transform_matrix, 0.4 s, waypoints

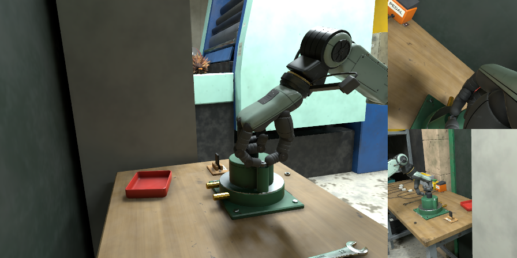R 689 153 913, 0 -10 -99, 100 -5 0, 0, tips 22 41 129, 25 69 130, 8 53 85, -13 49 75. Camera 896 643 1110, -14 -97 -21, -99 15 -5
matrix: 0.045 0.999 -0.005 0.689 0.994 -0.045 -0.102 0.153 -0.103 0.000 -0.995 0.913; gripper: 0.000; thumb: 0.022 0.041 0.129; index: 0.025 0.069 0.130; middle: 0.008 0.053 0.085; ring: -0.013 0.049 0.075

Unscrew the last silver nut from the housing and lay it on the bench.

matrix: -0.492 0.869 0.054 0.691 0.865 0.494 -0.087 0.154 -0.102 0.004 -0.995 0.914; thumb: 0.023 0.050 0.126; index: 0.026 0.063 0.127; middle: 0.008 0.053 0.079; ring: -0.013 0.050 0.070
